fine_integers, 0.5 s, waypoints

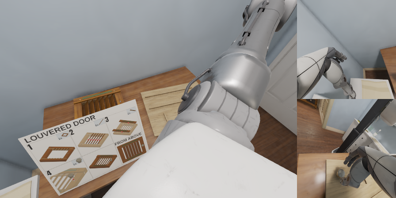R 63 -680 70, 0 0 -100, -29 96 0, 45, tips 14 20 134, 25 81 136, 7 81 135, -11 43 72. L 582 304 579, 0 0 -100, -100 0 0, 104, tips 9 10 133, 25 -112 135, 6 -113 135, -11 -113 131. Base. Head -54 50. Camera 99 -64 690, 38 -52 -77, -81 -59 0
6255,-67955,6976,4567,-31081,-1,4502,1357,1998,13386,2535,8100,13567,688,8141,13545,-1072,4344,7170,58247,30375,57855,22204,-22208,-30,10370,876,1000,13306,2488,-11244,13485,649,-11259,13531,-1133,-11325,13128,0,0,0,-9407,8700

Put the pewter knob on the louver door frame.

6305,-67985,4114,4560,-31079,2,4524,1402,1974,13390,2617,8118,13549,693,8070,13517,-1071,4344,7179,58266,30347,57853,22205,-22210,-12,10370,876,1000,13306,2488,-11244,13485,649,-11259,13531,-1133,-11325,13128,9,12,-1,-9386,8695
